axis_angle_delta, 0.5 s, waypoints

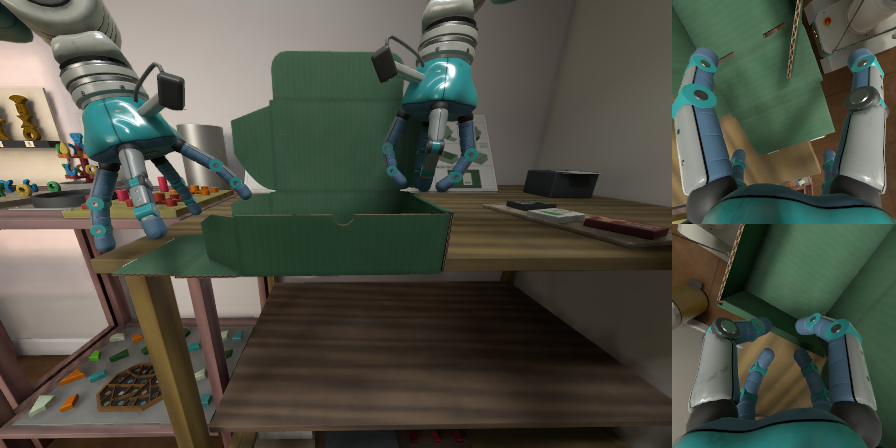R 460 -110 93, -4 9 -100, 97 -23 -6, 36, tips 0 -25 123, 24 0 123, 0 24 123, -24 0 123. L 431 186 53, 0 -32 -95, -93 -35 11, 126, tips 0 77 121, 78 0 120, 0 -77 120, -78 0 120. Base. Head 0 17. Camera 171 0 125, 96 0 -30, 0 -100 0

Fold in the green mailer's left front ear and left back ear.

right position: -0.2 1.6 -0.1; rotation: -0.05 -0.07 1.00 20.9; gripper: 3.2; thumb: 0.0 0.3 0.1; index: -0.2 0.0 0.1; middle: 0.0 -0.2 0.0; ring: 0.2 0.0 0.0
left position: -0.9 0.0 -0.6; rotation: 0.33 0.59 0.74 9.2; gripper: 11.9; thumb: 0.0 -1.3 0.2; index: -1.4 0.0 0.3; middle: 0.0 1.3 0.3; ring: 1.4 0.0 0.3
base: 0.0 0.0 0.0
